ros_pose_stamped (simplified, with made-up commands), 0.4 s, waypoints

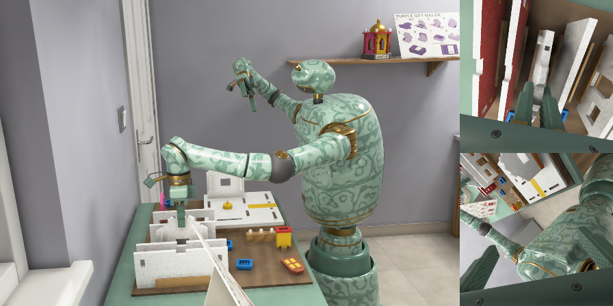R 344 -251 1189, -8 74 -66, -42 -63 -65, 110. L 628 436 956, 0 1 -100, 0 -100 -1, 10. Base. Camera 550 1553 1479, -6 -96 -28, -100 7 -3
right_pose: {position: {x: 0.3445, y: -0.2511, z: 1.1893}, orientation: {x: -0.894, y: 0.180, z: 0.123, w: 0.391}}
right_gripper: {position: 0.1100}
left_pose: {position: {x: 0.6276, y: 0.4357, z: 0.9557}, orientation: {x: -1.000, y: 0.000, z: -0.001, w: 0.007}}
left_gripper: {position: 0.0103}
base: {forward: 0.0000, left: 0.0000, turn_left: 0.000}

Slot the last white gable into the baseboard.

right_pose: {position: {x: 0.3446, y: -0.2513, z: 1.1892}, orientation: {x: -0.894, y: 0.180, z: 0.123, w: 0.391}}
left_pose: {position: {x: 0.6270, y: 0.4357, z: 0.9571}, orientation: {x: -1.000, y: 0.000, z: -0.001, w: 0.007}}
left_gripper: {position: 0.0073}
base: {forward: 0.0000, left: 0.0001, turn_left: 0.000}
